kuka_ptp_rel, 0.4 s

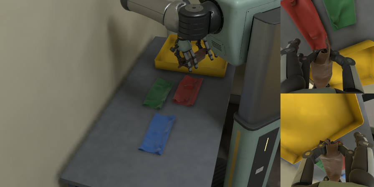R joints 94 27 -113 114 -69 -5 -16, 435 -104 135, 0 1 -100, -98 -20 0, 1, tips 0 -4 144, 23 77 145, 0 15 146, -23 87 142. L joints 93 19 -111 116 -71 -6 18, 401 56 136, 0 1 -100, 98 22 0, 0, tips 0 7 142, 23 -78 145, 0 -10 143, -23 -78 145. Torso joints 821. Base. Camera -742 836 998, 72 -32 -61, -46 -89 -7

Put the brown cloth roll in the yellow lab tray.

R: PTP_REL {A1 1.50, A2 3.47, A3 -2.02, A4 -4.74, A5 1.35, A6 2.45, A7 -16.25}
R: GRIP(0.0)
L: PTP_REL {A1 0.18, A2 -7.15, A3 0.25, A4 -6.94, A5 0.75, A6 2.51, A7 9.01}
